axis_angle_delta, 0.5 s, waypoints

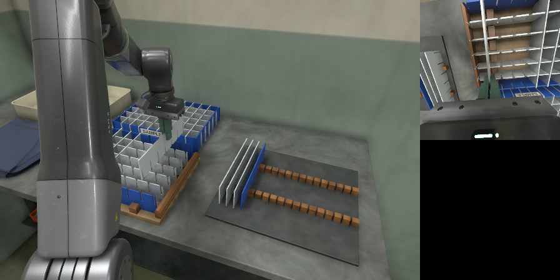R 551 133 160, 0 -1 -100, 1 100 -1, 2. Base. Camera -76 -238 630, 78 29 -56, 35 -94 0

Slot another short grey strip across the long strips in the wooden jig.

position: -3.0 11.5 -1.1; rotation: 0.03 -0.02 1.00 0.9; gripper: 0.0
base: 0.0 0.0 0.0
